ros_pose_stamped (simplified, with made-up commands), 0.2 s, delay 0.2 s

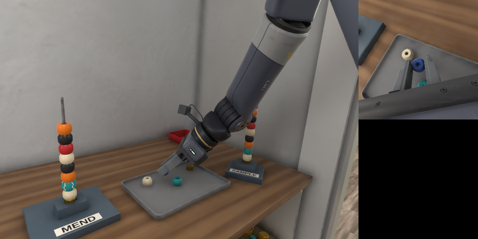R 570 -14 48, 50 51 -70, 72 -70 0, 24. Base. Camera 104 268 314, 80 -55 -24, -56 -83 4
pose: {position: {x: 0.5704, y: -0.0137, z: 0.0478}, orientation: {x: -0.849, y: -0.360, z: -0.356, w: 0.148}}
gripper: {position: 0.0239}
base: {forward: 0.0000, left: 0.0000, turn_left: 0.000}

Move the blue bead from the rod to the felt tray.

pose: {position: {x: 0.5701, y: -0.0139, z: 0.0220}, orientation: {x: -0.849, y: -0.360, z: -0.356, w: 0.147}}
gripper: {position: 0.0160}
base: {forward: -0.0001, left: 0.0001, turn_left: 0.000}
